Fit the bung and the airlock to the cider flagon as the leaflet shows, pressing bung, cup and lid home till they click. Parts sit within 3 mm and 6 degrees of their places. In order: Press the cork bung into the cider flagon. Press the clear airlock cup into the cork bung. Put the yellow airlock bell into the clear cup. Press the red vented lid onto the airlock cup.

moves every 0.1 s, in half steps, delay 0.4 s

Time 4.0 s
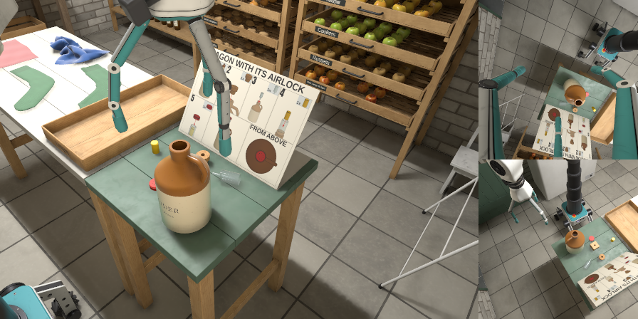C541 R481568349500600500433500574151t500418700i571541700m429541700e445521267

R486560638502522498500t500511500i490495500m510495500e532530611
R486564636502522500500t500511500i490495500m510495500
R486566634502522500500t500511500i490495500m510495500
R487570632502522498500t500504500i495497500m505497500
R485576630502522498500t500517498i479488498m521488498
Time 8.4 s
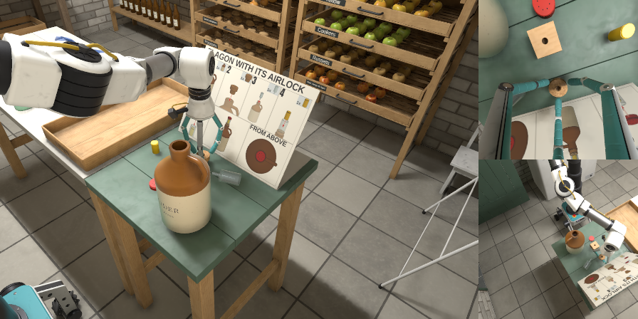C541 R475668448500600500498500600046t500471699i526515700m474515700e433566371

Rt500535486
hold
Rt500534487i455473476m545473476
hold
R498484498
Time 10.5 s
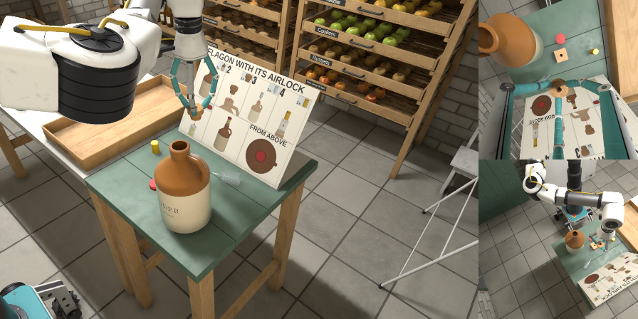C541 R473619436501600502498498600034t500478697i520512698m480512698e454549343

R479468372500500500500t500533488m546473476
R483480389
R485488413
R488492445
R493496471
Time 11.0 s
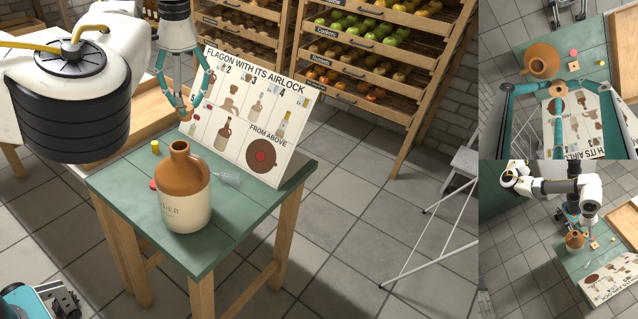C541 R470604410501600503498497600034t500478697i520512698m480512698e459543320

hold
hold
R496498500
hold
hold
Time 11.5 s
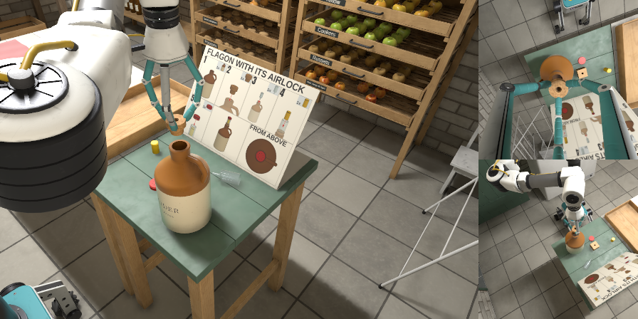C541 R468602396501600504498496600034t500478697i520512698m480512698e458541303

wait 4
R500512502500500502500
R502528502
R502538502502500502500
R500540500
R498536500
R498532498
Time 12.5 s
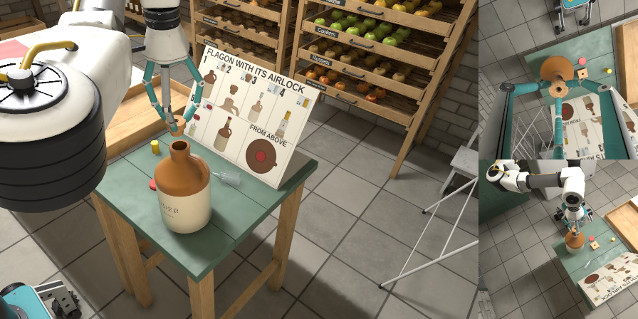C541 R468603396500600503499497600034t500478697i520512698m480512698e458541303

R498530500t500533489i454474475m546474475
R496532500
R496534500
R496532500e498506498
R498532500
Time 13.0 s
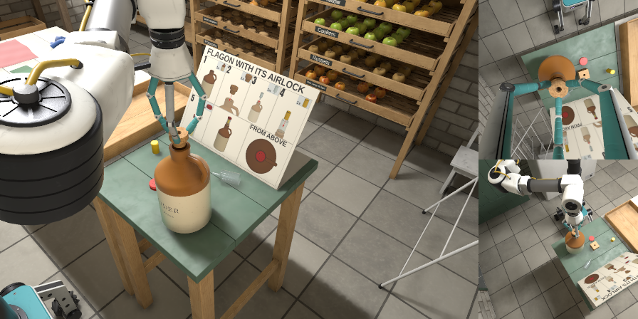C541 R469611396500600504499496600034t500478697i520512698m480512698e457543302

R496532500
R498536500
R498538500t500536486i456474478m544474478
hold
R498534500
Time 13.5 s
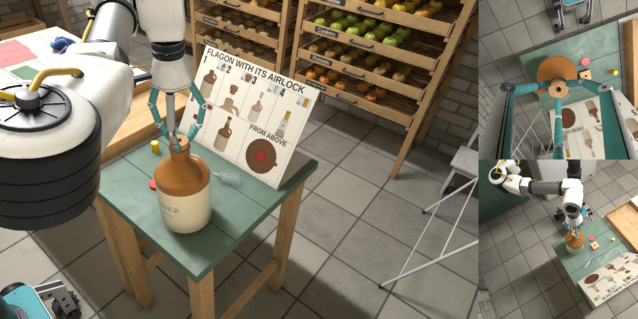C541 R469616396500600504499496600033t500477698i520512698m480512698e456545302

R498524500
R498512500
R498504500
R496498500
R496496500
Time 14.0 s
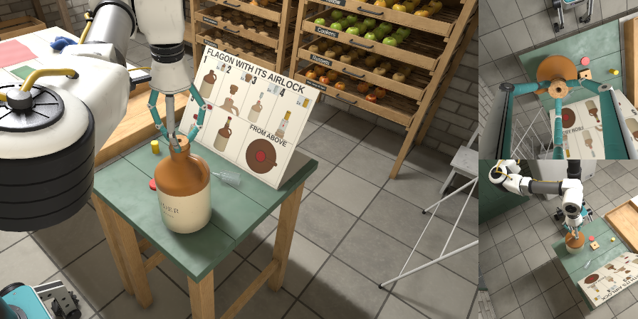C541 R469616396501600505499495600033t500477697i520512698m480512698e456545302

hold
hold
hold
R496496500
R496494500
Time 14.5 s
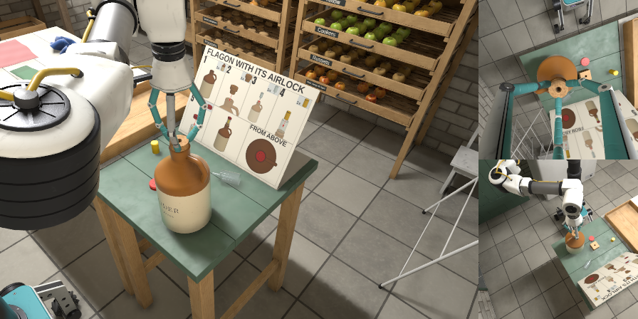C541 R469616396500600504499496600033t500477697i520512698m480512698e456545302

hold
hold
hold
Rt500527491i465480485m535480485
R498498502t500509497i488493496m512493496
Rt500499500i501500500m499500500
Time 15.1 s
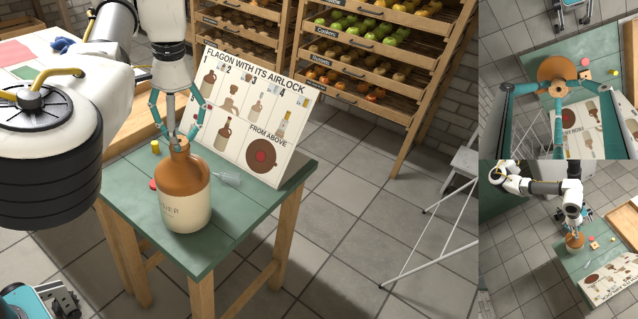C541 R469615396500600504499496600033t500477697i520512698m480512698e456545302

Rt500499500i501500500m499501500
Rt500499500i501501500m499501500
Rt500499500i501501500m499501500
Rt500495500i505504500m494503500
Rt500491501i507505500m493504500
R496498498i506504501m494503501
Rm497502501
R496486498500502500500t500495501i505502501m495503501
R496464500498504500500t500490501i509505500m491505500
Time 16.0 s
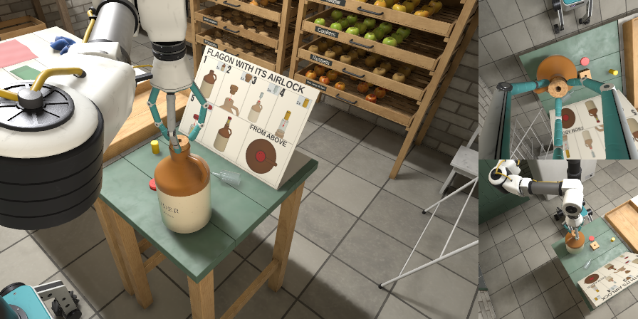C541 R469615396500600504499496600046t500470698i526515699m475515699e456545302

R507446513498506500500t500486501i513507500m487508500
R526440538498510500500t500486500i513507500m487508500
R549458565498512500500m491505500
R568484590498514500500
R575518601498514500500i501501500e504508614
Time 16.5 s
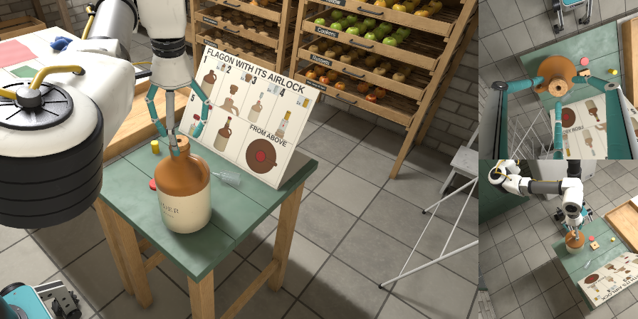C541 R469613396500600504500496600071t500457700i536521700m464521700e457544302

R577544603498514498500
R572566595498514498500
R565586584500514496500
R556602571500514496500
R544618558500514496500
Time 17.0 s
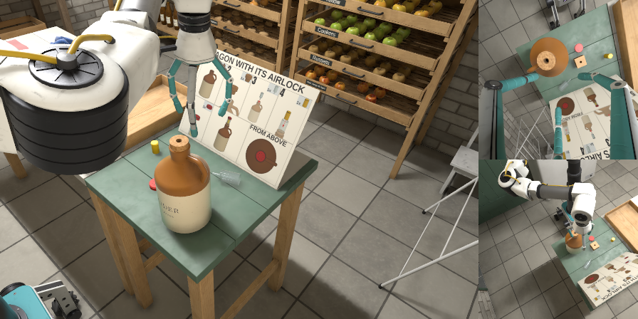C541 R480609410499600502508498600095t500446699i547527700m453527700e458544317

R535628545500516496500
R526636534500516496500
R517636524500514496500
R510632515500512498500
R505614508500510498500e458536563
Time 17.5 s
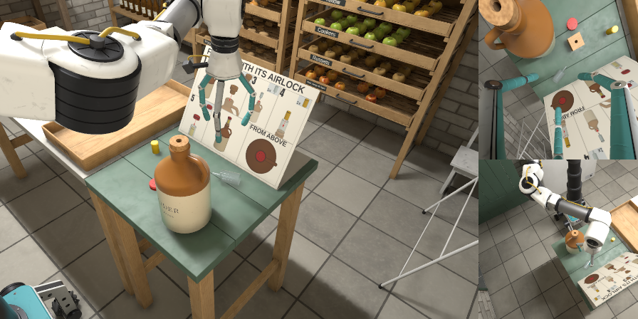C541 R493627426499600501518499598095t500446699i547527700m453527700e455549339

R500588502500508498500
R500556500500506496500
hold
R498510498
hold
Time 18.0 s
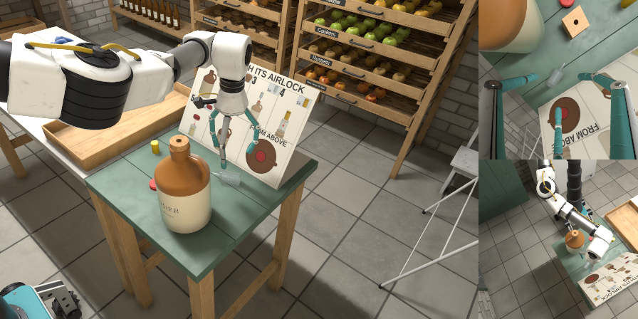C541 R496654430499600500527500596095t500446699i547527700m453527700e446559354

hold
hold
hold
hold
hold
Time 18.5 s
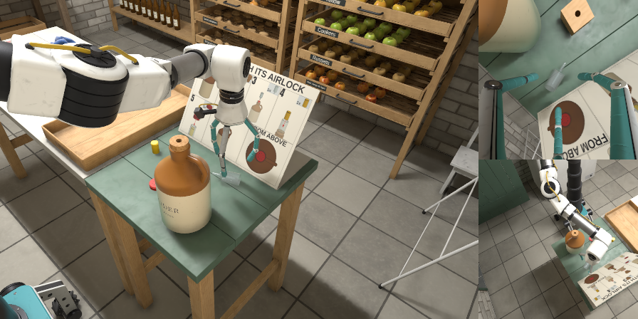C541 R497659430500600500529500596095t500446699i547527700m453527700e444561358

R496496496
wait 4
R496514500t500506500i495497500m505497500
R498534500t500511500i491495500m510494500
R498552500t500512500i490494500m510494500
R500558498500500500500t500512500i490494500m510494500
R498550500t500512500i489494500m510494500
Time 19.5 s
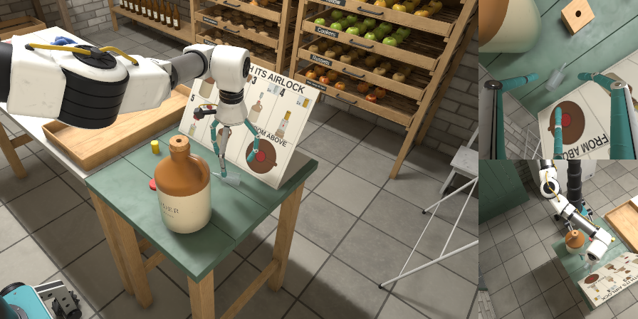C541 R497659430500600500529500596095t500446699i547527700m453527700e444561357

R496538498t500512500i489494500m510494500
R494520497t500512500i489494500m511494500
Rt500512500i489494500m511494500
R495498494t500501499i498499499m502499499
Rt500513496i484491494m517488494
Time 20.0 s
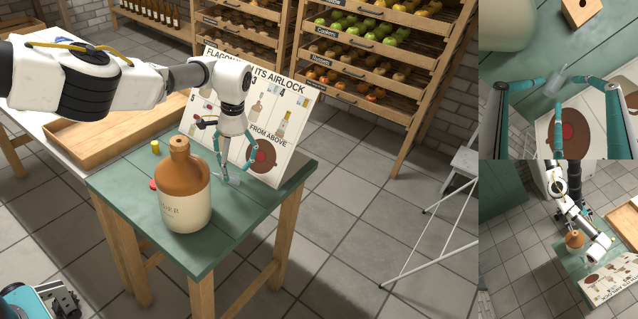C541 R497669430500600500529500596061t500464700i532519700m468519700e437564366

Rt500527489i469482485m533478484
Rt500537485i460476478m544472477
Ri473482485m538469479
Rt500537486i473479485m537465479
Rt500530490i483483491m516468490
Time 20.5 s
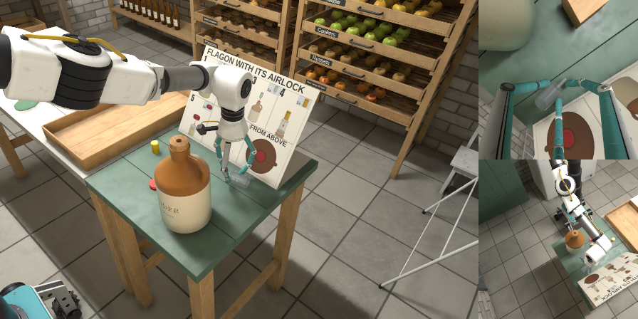C541 R498672430500600500529500596036t500474699i518511698m478515699e433564373

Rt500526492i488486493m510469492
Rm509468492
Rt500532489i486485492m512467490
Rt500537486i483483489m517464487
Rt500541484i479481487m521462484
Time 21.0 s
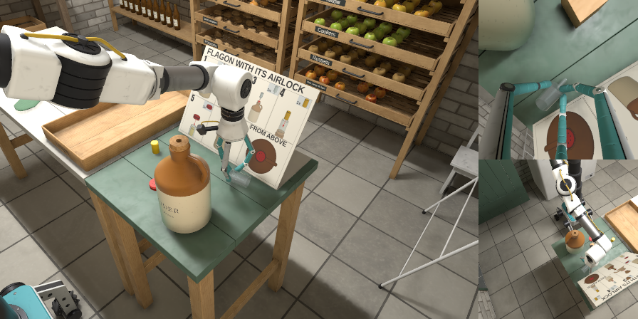C541 R498672430500600500529500596020t500477698i504506694m492517696e433564373

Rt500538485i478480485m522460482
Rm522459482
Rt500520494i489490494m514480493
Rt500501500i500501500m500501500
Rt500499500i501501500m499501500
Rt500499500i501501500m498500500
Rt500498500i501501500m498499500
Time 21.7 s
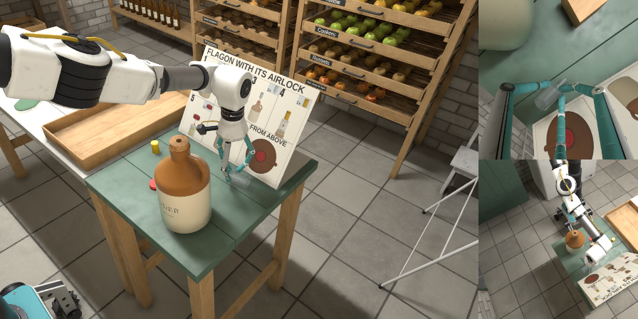C541 R498672430500600500529500596020t500476698i504505695m489515697e433564373

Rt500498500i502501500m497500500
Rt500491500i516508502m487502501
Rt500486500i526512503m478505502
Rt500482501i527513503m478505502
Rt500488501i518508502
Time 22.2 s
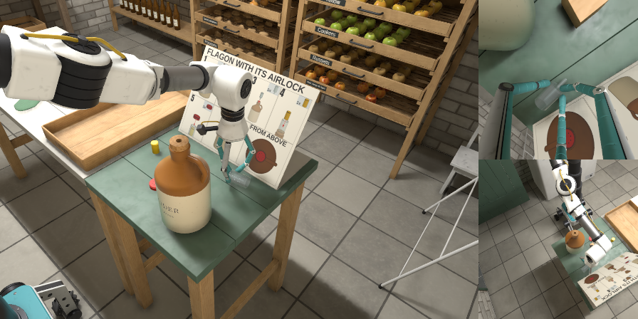C541 R498672430500600500529500596025t500473698i506507695m488518697e433564373

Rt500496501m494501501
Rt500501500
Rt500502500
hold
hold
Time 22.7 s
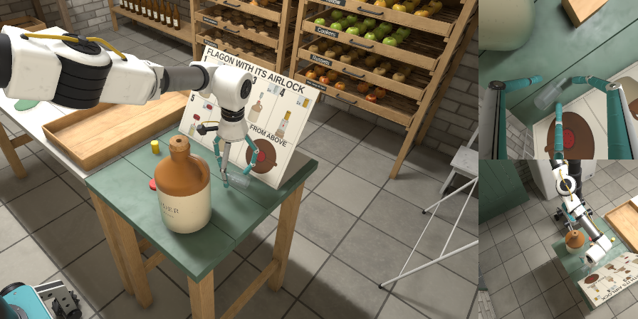C541 R498672430500600500529500596075t500453699i536521699m463523699e433564373

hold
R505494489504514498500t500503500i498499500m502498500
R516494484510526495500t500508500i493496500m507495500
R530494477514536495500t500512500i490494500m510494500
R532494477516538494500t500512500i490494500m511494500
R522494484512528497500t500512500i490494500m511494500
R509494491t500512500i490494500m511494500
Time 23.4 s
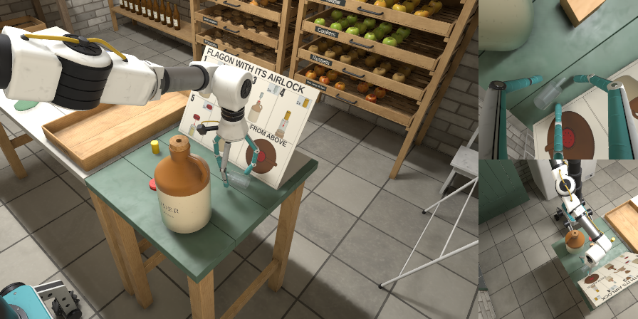C541 R498672430501600501532499595074t500457700i537522699m462522700e433564373

Rt500501500i499499500m501499500
Rt500514495i483488494m516490494
Rt500529489i465478485m533479485
Rt500539484i455471477m543474478
Rt500537485i466476482m535474481
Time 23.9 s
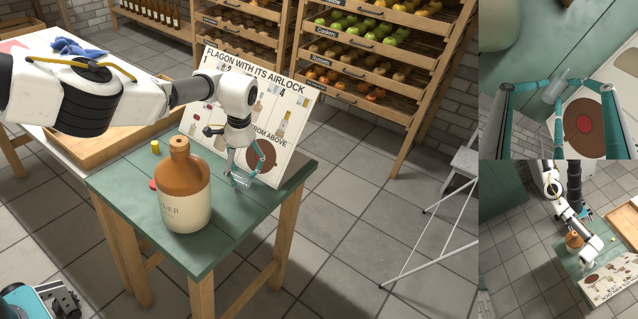C541 R504671427504600508549491587045t500471701i525516700m476515700e440567360

Rt500537485i473476485m527472484
Ri486483493m521466485
Rt500534487i486483492m520464484
Ri486483492m519463484
Ri487483492m519462484
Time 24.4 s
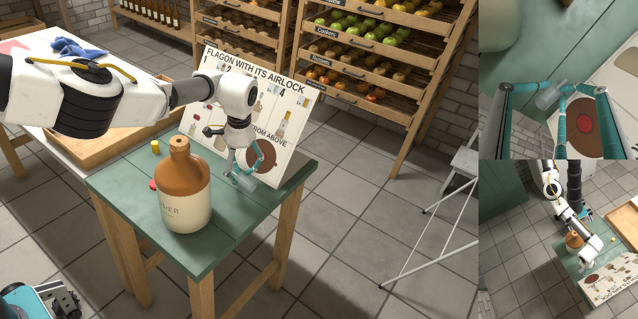C541 R504671427504600508550491586021t500476697i505507693m492516695e440567359

Ri488484493m518462484
Rt500529490i498490498m509466489
Rt500480502i510506499m494504500
Rt500476502i508505497m491508499
Rt500475502i507507497m491511499
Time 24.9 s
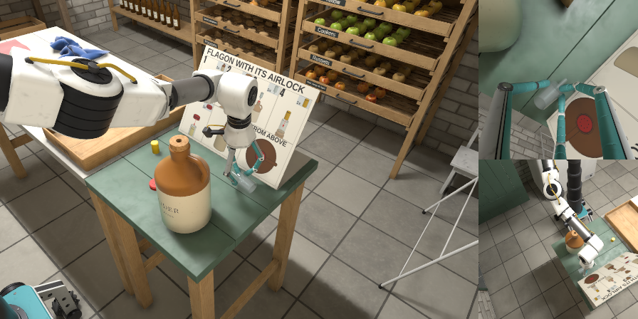C541 R504671427504600508549491586021t500474698i505505694m491514695e440567359

Rt500479499i506504502m496504501
Rt500493499i500499504m502493503
Rt500499500i497496504m504489504
Rt500504501i497497504m503492503
Ri501499504m501496502
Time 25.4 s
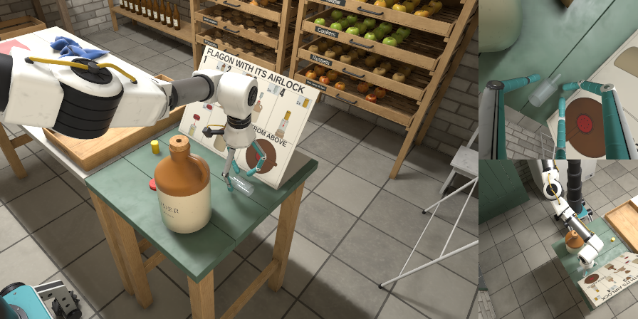C541 R504672427504600508549491586052t500447700i513510691m482521695e440567359

Ri502501503
Rm500499500
Rm500499500
Ri500500501
hold
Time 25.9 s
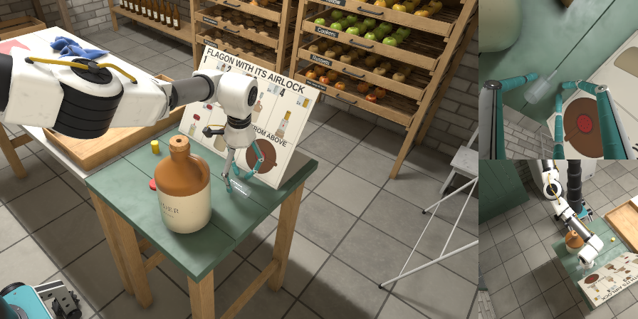C541 R504672427504600508549491586048t500444700i514508698m484510699e440567359

hold
R497496492500506500500
R501496486500512498500
R504496478500520498500
R507496473500524500500
R509496473500526500500
R507496473500526500500
R504496478500522500500
